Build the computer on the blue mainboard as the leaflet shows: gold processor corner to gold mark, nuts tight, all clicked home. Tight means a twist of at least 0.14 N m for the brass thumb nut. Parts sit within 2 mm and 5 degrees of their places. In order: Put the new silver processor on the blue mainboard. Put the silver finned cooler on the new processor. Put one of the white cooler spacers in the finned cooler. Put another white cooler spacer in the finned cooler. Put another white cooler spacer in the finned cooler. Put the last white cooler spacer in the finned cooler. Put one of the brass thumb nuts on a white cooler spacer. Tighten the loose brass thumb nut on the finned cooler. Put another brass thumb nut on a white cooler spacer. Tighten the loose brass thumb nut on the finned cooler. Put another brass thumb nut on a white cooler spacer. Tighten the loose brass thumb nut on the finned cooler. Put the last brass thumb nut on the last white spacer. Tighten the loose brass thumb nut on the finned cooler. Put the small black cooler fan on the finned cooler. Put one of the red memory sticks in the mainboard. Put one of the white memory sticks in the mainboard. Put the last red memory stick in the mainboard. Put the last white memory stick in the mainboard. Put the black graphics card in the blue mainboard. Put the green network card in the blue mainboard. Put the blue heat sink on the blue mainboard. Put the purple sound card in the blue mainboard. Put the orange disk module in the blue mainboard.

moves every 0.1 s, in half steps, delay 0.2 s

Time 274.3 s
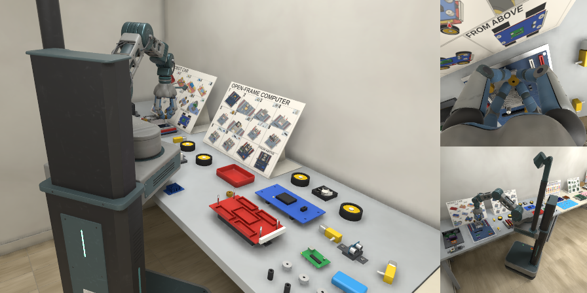C523 R435623631500600500450500413019t500481657i519500657m500519658r481500658e421528567

Rt500508495i486500493m500485492r515500492
Rt500512493i481500489m500480488r520500488
Ri482500490m500481489r519500489
R500498500500504500500m500482490
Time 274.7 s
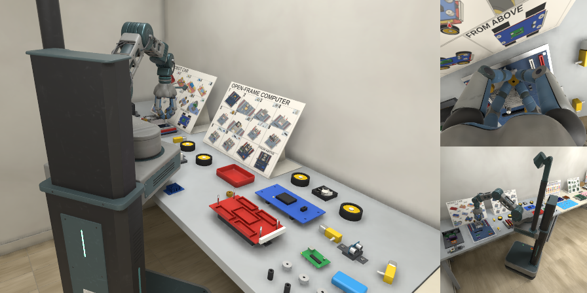C523 R435623631500600500450500413016t500482657i518500657m500518657r482500657e421528567

R500498500500528500500t500510495
R500498500500558500500
R500498500500586500500t500511495i482500490m500481490r519500490
R500498500500606500500t500513493i479500488m500479488r522500488
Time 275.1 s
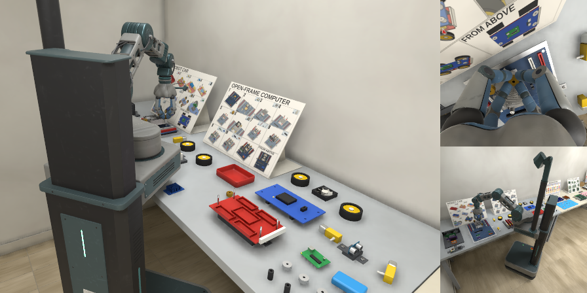C523 R435623631500600500433500426015t500483656i517500657m500517657r483500657e421528567

R500498500500614500500t500515492i477500486m500476486r524500486e495508497
R502498500500616500500i476500485m500475485r525500485
R500498500500616500500
R500498500500616500500
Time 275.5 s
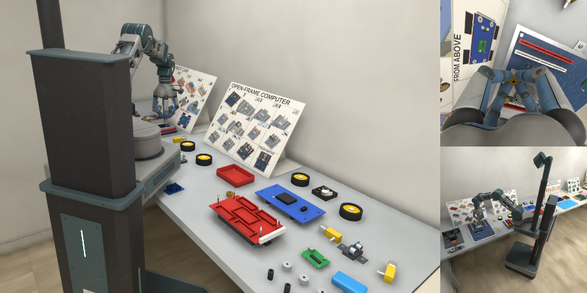C523 R435623631500600500400500499015t500483656i517500656m500517657r483500657e421529566

R500498500500616500500e495508495
R500498500500616500500
R502498500500614500500
R502498500500614500500
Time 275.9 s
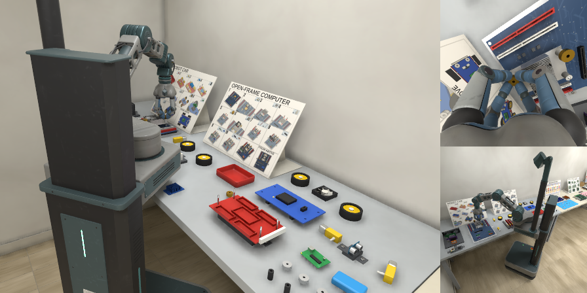C523 R435624631500600500434500576015t500483656i517500656m500517657r483500657e420531566

R500498500500616500500e498506498
R500498500500616500500
R502498500500616502500
R502498500502616502500e499508494
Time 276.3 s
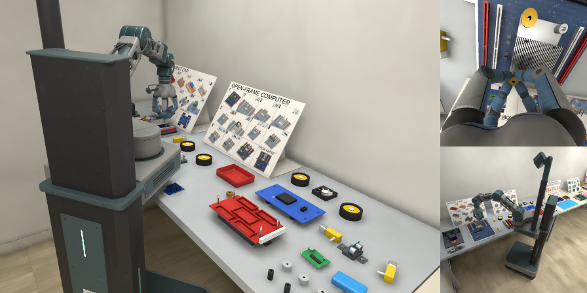C523 R435624631501600500514500599015t500483656i517500656m500517657r483500657e419531566

R500498500502616500500
R500498500500616500500
R500498500500616500500
R500498500500616500500
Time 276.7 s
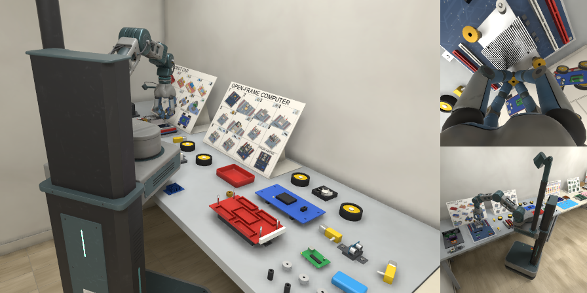C523 R435624631500600500578500562015t500483656i517500656m500517657r483500657e419533565

R500498500500616500500e497508496
R502498500500616500500
R500498500502616500500
R500498500502616500500
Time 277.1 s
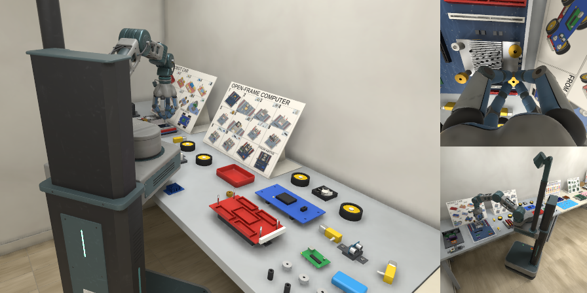C523 R435624631500600499598500480015t500483656i517500656m500517657r483500657e419533565

R500498500502616500500e498506498
R500498500500612500500
R500498500500596500500
R500498500500574500500
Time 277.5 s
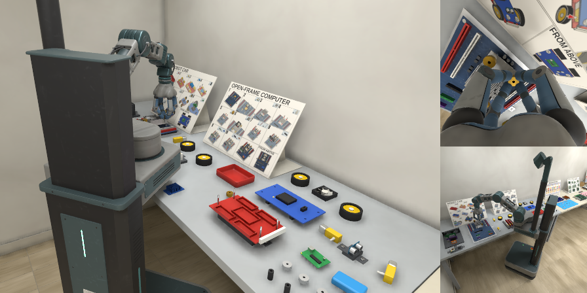C523 R435624631500600500540500408015t500483656i517500656m500517657r483500657e419535565

R500498500500542500500
hold
Rt500513494i479500488m500479488r522500487
R500498500502500500500t500510495i484500491m500483491r518500490
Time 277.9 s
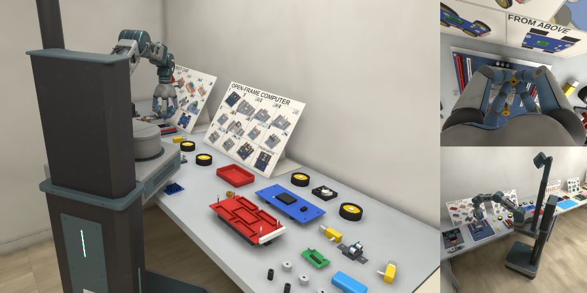C523 R435624631500600500505500400015t500483656i517500656m500517657r483500657e419535565

hold
hold
Rt500507496i487500493m500487493r514500493
Rt500503499i496500498m500495498r505500498
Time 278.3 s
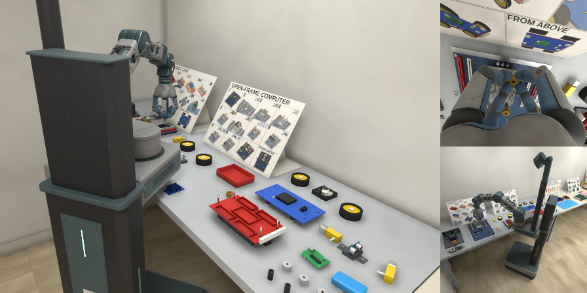C523 R435624631500600500506500400016t500483656i518500657m500517657r483500657e419534565

Rt500499500i501500500m500501500r499500500
Rt500497500i503500500m500503500r497500500
Rt500496500i504500500m500504500r496500500
hold
Rm500503500r497500500
Rt500498500i502500500r497500500
Rt500498500i502500500m500502500
